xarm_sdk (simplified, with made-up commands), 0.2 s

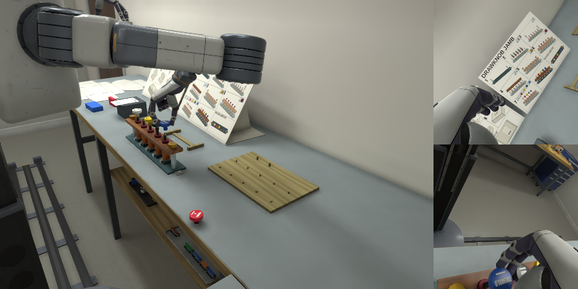R 380 -100 156, 0 0 -100, -62 79 -1, 27, tips 15 25 124, 25 67 126, 7 67 125, -10 43 56, -22 42 51. L 511 378 432, 0 0 -100, -77 64 0, 96, tips 15 12 123, 21 -106 124, 4 -106 125, -13 -107 122, -28 -104 102. Base. Camera -201 -862 509, 67 61 -42, 68 -74 -1
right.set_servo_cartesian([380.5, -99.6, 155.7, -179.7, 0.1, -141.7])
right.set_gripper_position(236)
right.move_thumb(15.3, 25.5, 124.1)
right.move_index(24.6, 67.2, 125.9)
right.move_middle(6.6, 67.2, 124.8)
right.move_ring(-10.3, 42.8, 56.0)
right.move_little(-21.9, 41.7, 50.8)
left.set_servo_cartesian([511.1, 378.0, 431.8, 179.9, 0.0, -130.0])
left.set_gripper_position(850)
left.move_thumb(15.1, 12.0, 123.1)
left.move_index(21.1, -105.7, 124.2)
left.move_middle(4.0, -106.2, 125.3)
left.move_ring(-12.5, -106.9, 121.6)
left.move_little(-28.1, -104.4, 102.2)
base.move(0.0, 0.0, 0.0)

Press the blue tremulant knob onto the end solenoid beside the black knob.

right.set_servo_cartesian([378.5, -94.5, 149.7, -180.3, 0.0, -141.7])
right.set_gripper_position(106)
right.move_thumb(19.6, 55.6, 113.1)
right.move_index(21.5, 48.8, 119.9)
right.move_middle(5.9, 53.5, 119.1)
right.move_ring(-10.6, 42.2, 55.8)
right.move_little(-21.5, 41.7, 50.7)
left.set_servo_cartesian([510.8, 377.0, 432.1, 179.9, 0.1, -130.0])
